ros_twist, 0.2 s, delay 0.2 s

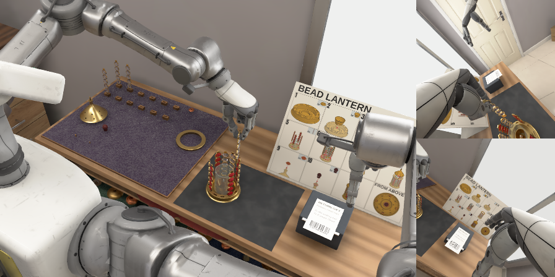R 474 -501 321, -1 0 -100, 100 0 -1, 104, tips 9 -10 133, 25 112 135, 6 113 135, -11 113 131. L 561 -192 244, 1 -8 -100, -6 100 -8, 0, tips 17 -41 134, 18 -57 135, 7 -48 67, -11 -47 60. Base. Camera -176 -509 939, 65 37 -67, 50 -86 2

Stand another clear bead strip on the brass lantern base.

right_twist: {linear: {x: 0.001, y: 0.002, z: 0.001}, angular: {x: 0.00, y: 0.00, z: 0.00}}
right_gripper: {position: 0.104}
right_thumb: {thumb_x: 0.000, thumb_y: 0.000, thumb_z: 0.000}
right_index: {index_x: 0.000, index_y: 0.000, index_z: 0.000}
right_middle: {middle_x: 0.000, middle_y: 0.000, middle_z: 0.000}
right_ring: {ring_x: 0.000, ring_y: 0.000, ring_z: 0.000}
left_twist: {linear: {x: 0.001, y: 0.000, z: -0.166}, angular: {x: 0.00, y: 0.00, z: 0.00}}
left_gripper: {position: 0.000}
left_thumb: {thumb_x: 0.000, thumb_y: 0.000, thumb_z: 0.000}
left_index: {index_x: 0.000, index_y: 0.000, index_z: 0.000}
left_middle: {middle_x: 0.000, middle_y: 0.000, middle_z: 0.000}
left_ring: {ring_x: 0.000, ring_y: 0.000, ring_z: 0.000}
cmd_vel: {linear: {x: 0.000, y: 0.000}, angular: {z: 0.00}}
